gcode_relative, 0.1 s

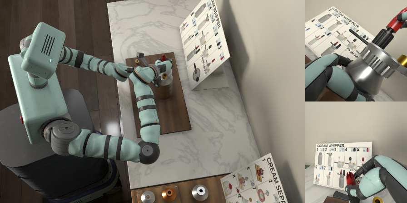R 581 -21 271, 28 74 -61, 94 -35 1, 8, tips 14 24 104, 13 52 105, 6 37 54. L 574 -32 132, 45 -89 -9, -89 -45 1, 78, tips 13 4 104, 20 -89 104, 5 -84 106. Base. Camera 235 -810 1469, 16 45 -88, 92 -38 -3

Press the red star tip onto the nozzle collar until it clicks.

T1 G91 G1 X0.0 Y0.0 Z-1.0 A0.0 B0.0 C0.0 S0.0
T1 M100 (index) 0.2 -1.0 -0.9
T2 G91 G1 X0.0 Y0.0 Z0.0 A0.0 B0.0 C0.0 S62.5
T2 M100 (index) -0.1 0.9 0.0
